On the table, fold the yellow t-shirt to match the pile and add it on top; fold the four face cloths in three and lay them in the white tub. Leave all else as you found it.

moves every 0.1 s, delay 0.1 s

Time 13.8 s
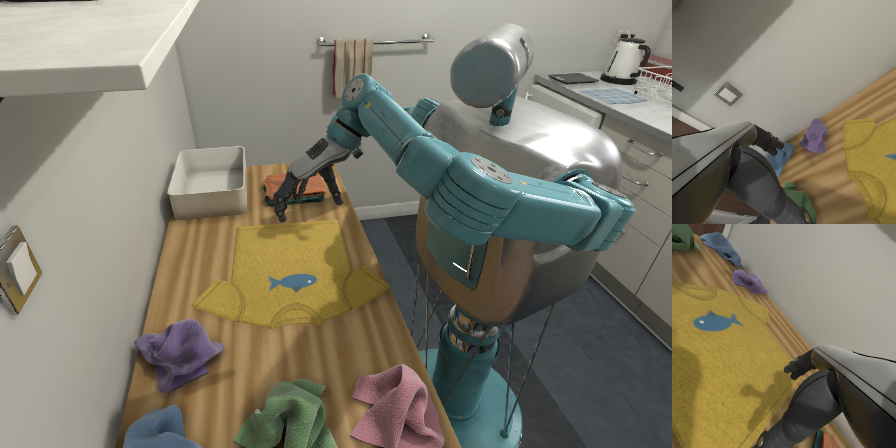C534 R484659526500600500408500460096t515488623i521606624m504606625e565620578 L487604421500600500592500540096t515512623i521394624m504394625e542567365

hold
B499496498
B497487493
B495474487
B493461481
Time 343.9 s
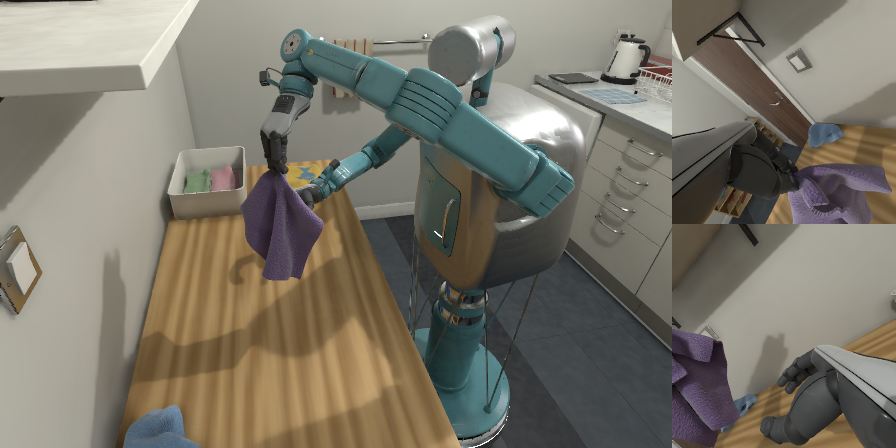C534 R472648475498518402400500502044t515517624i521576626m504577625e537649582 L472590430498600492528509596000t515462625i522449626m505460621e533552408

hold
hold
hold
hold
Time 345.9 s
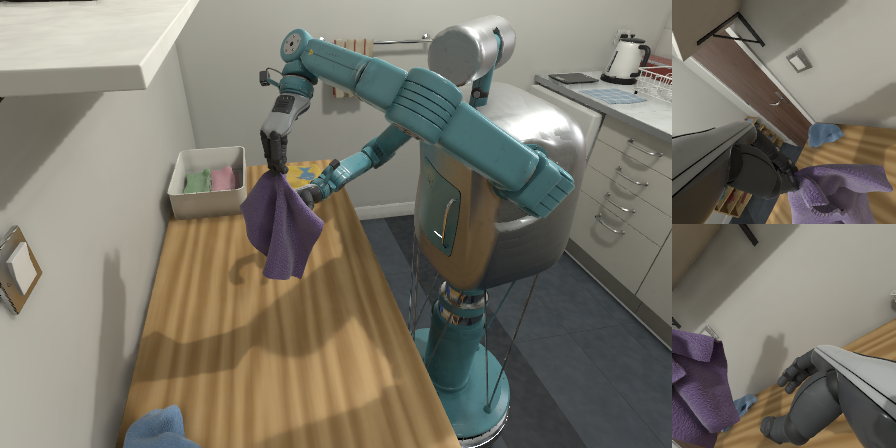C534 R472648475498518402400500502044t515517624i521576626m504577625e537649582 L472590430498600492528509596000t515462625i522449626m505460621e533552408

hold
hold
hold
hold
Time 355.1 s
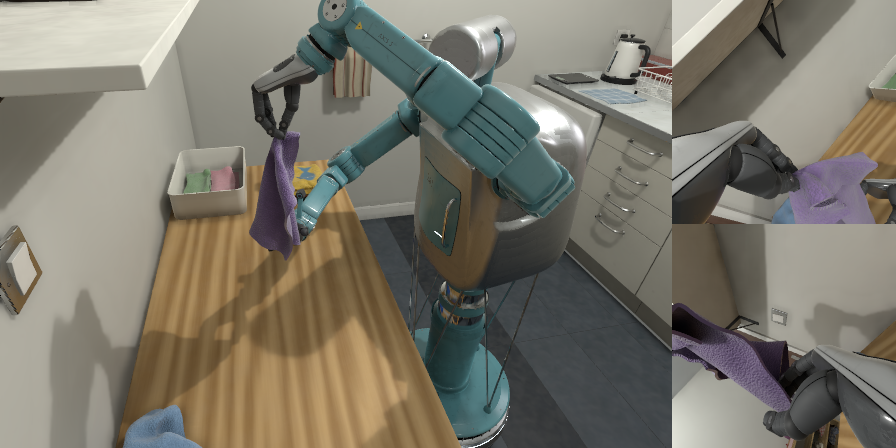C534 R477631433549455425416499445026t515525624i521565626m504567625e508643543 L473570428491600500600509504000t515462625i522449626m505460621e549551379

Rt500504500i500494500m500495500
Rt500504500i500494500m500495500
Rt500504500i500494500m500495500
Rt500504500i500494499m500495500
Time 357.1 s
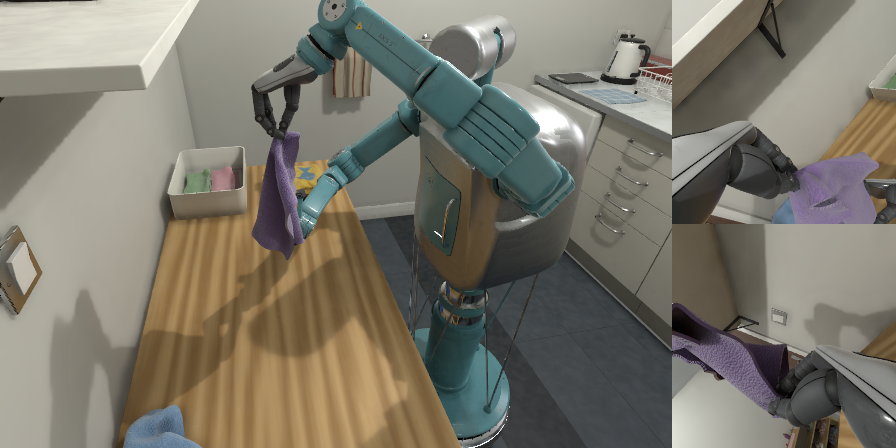C534 R477631433549455425416499445000t516538624i522549625m503545624e508643543 L473570428491600500600509504000t515462625i522449626m505460621e549551379

hold
hold
hold
hold
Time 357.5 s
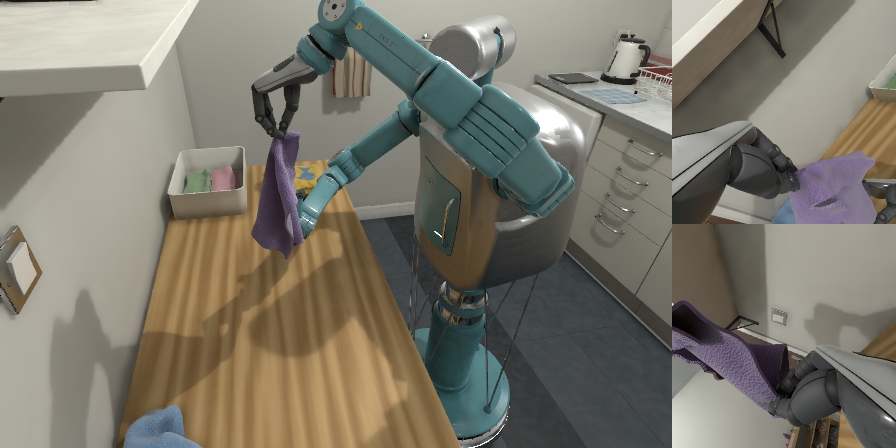C534 R477631433549455425416499445000t516538624i522549625m503545624e508643543 L473570428491600500600509504000t515462625i522449626m505460621e549551379

hold
hold
hold
hold
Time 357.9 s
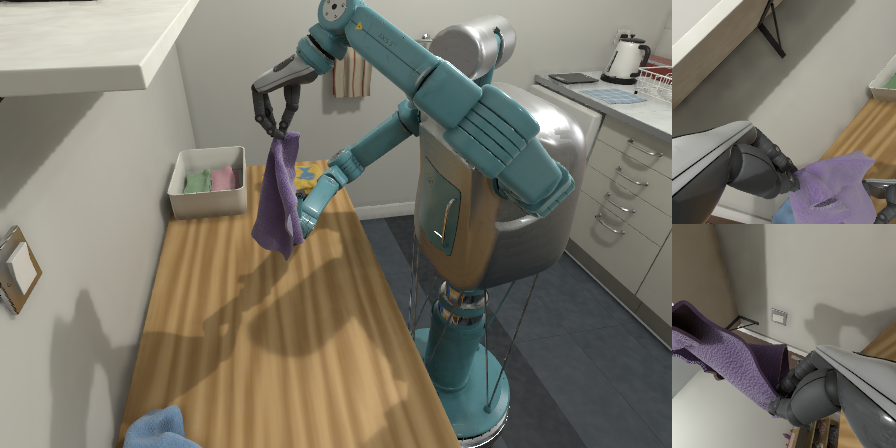C534 R477631433549455425416499445000t516538624i522549625m503545624e508643543 L473570428491600500600509504000t515462625i522449626m505460621e549551379

hold
hold
hold
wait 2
R500499500500499500500e493492501
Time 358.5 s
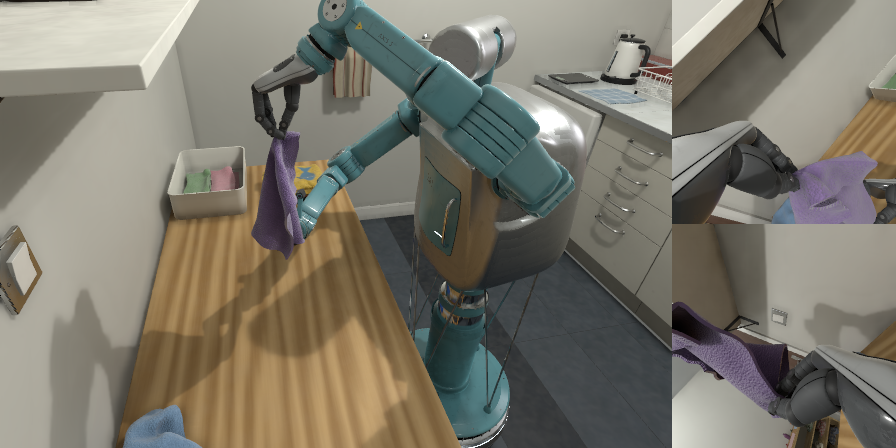C534 R477631433549455425416499445000t516538624i522549625m503545624e508643543 L473570428491600500600509504000t515462625i522449626m505460621e549551379

Re488485501
R500500500e487482501
Re487481500
Re487480499
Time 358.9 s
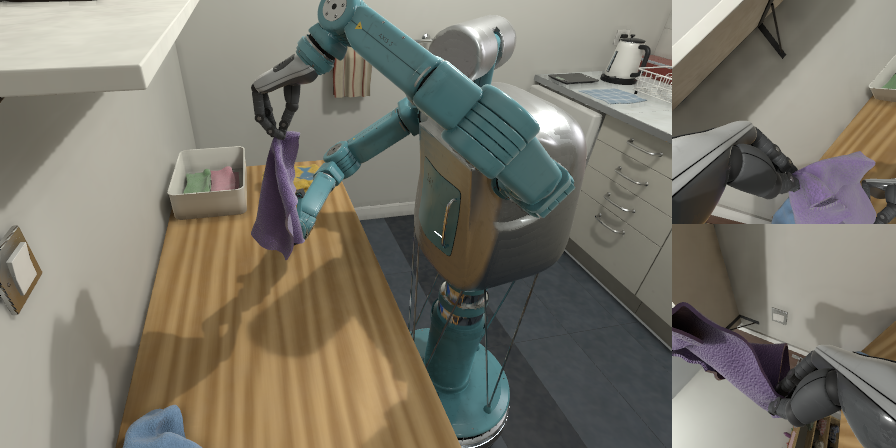C534 R477631433549454426417499445000t516538624i522549625m503545624e504638543 L473570428491600500600509504000t515462625i522449626m505460621e549551379

Re487479497
Re488478496
Re488478494
Re489477493
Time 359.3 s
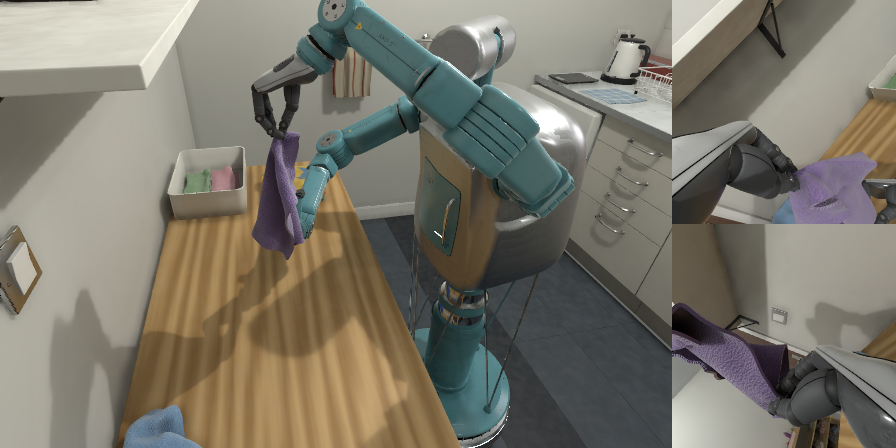C534 R477631433549455426417499445000t516538624i522549625m503545624e499629542 L473570428491600499600509504000t515462625i522449626m505460621e549551379

R499499502503501501500 L501500497501500500500
R497496506506501504500 L502500494502500500500
R497494511510502506500 L503502491503499501500
R496492513513502508500 L503504489504499502500
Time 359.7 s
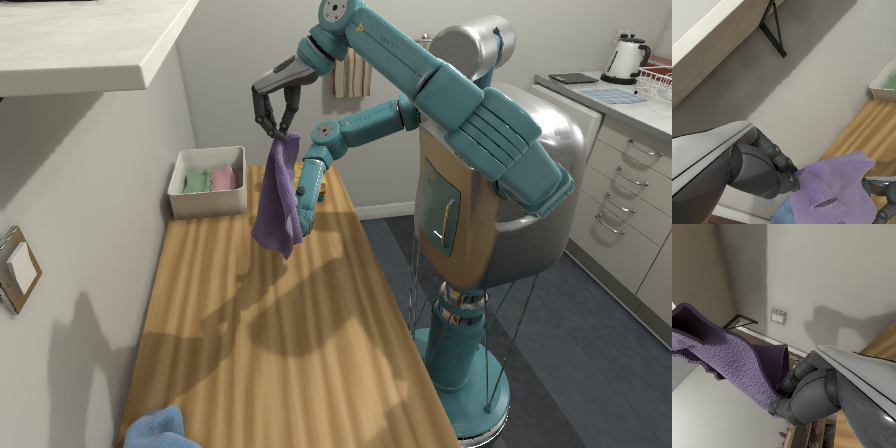C534 R477631434549459424416500446000t516538624i522549625m503545624e495621543 L473570426491600501600509504000t515462625i522449626m505460621e549552378

R496491514515502509500m502490494 L503506487505499502500e510506485
R496491513515502509500 L503506487505498501500
R497490513515502509500 L504506488505498501500
R497489513515502509500 L503508489504499502500
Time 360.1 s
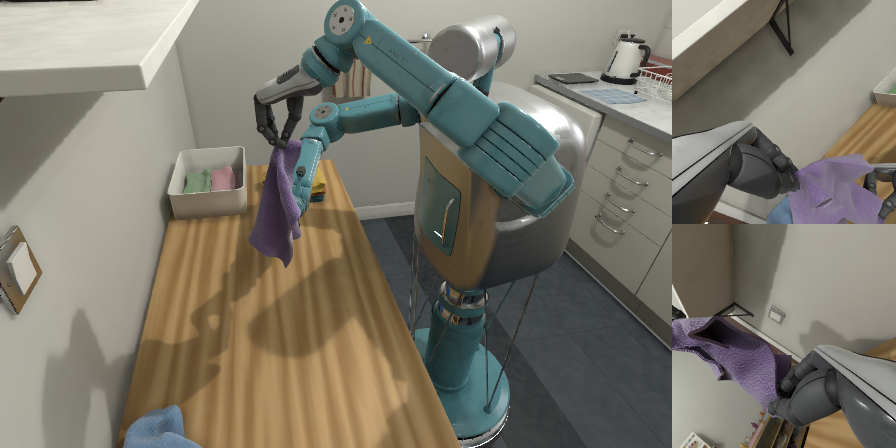C534 R475628439550482415414500449000t516538624i522549625m504545624e494611554 L474572421489599507599511507000t515462625i522449626m505460621e553554372

R497489512515502509500 L503508488504498502500
R497488511514502509500 L503509489505498501500
R498488510514503509500 L503509490505498501500
R498488510515503509500 L503510491506498501500
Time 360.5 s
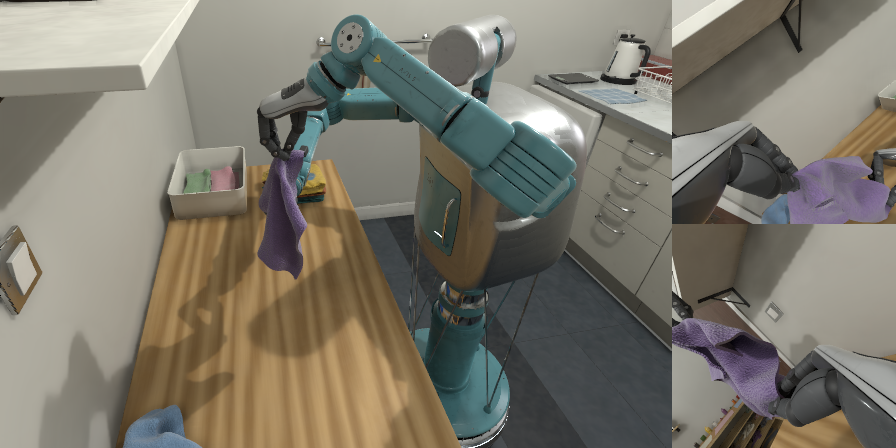C534 R474624445548507413412500452000t516538624i522549625m504545624e494601562 L476576417486598514599513510000t515462625i522449626m505460621e557559366

R498488510515502508500 L503512491506498501500
R498486509515502508500 L503513491507498501500
R499485509515503509500e504480508 L504515490508498501500
R499485509515503509500e504483507 L504516491508498501500
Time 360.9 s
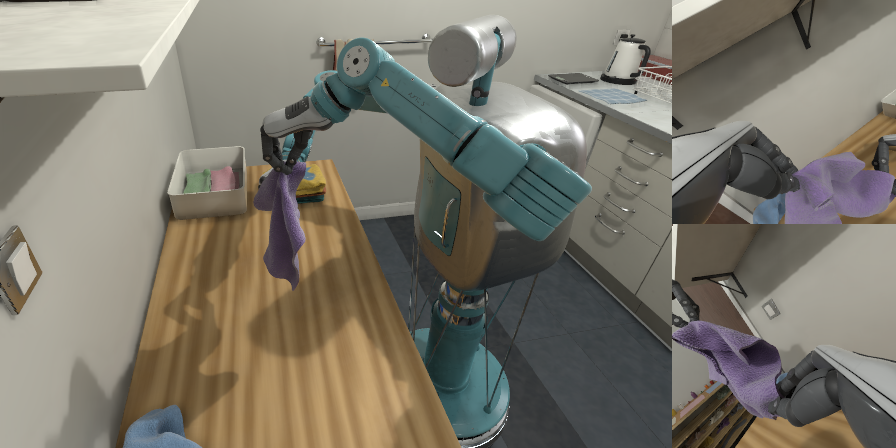C534 R473620449542532415410499455000t516539624i522549625m504545623e496591568 L477580413484596522598513515000t515462625i522449626m505460621e560564361

R499485508515502509500 L505517492507498501500
R499484507515502508500 L505519493507498501500
R500484506515503508500 L505519493508498502500
R500484506515503509500 L504520494508498501500e515512490
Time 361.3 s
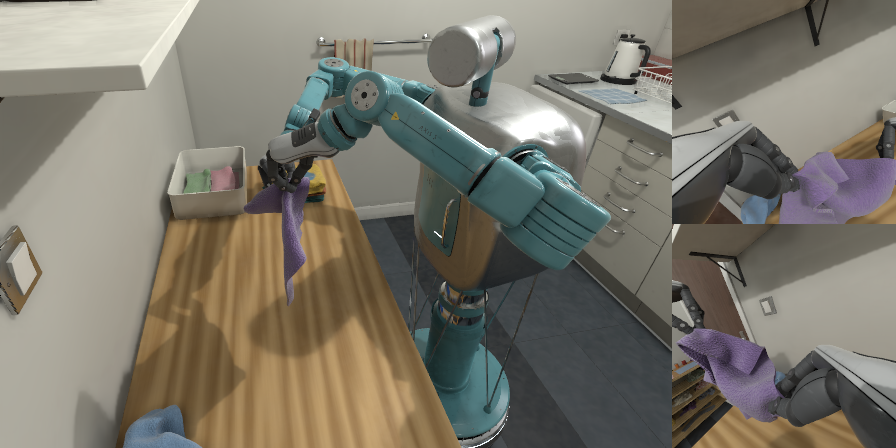C534 R472614453533555423409497459000t516539624i522550625m504545623e498582570 L479588410482593532597513519000t515462625i522449626m505460621e566571356

R500484505515502509500 L503520496508498501500
R500484503515502508500 L503519497508498501500
R500485502515503508500 L503519498508499501500
R500484501515503507500 L502519499509499501500
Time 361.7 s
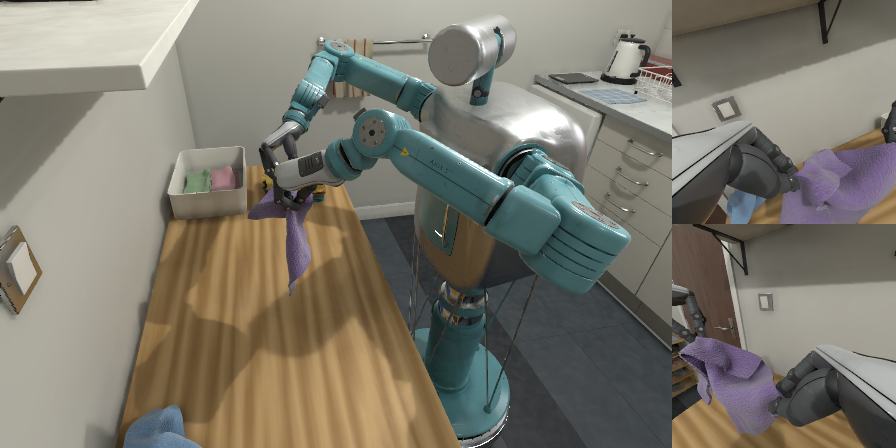C534 R471608456522574437408494461000t516539624i522550626m504544623e500570567 L480596409479588542596512524000t515462625i522449626m505460621e571577352

R501484501516503507500 L502519500509499501500
R501484500516503507500 L503519500509500501500
R501484500516502506500 L502519500509500501500
R500484500516502506500e510473477 L502520501510499501500
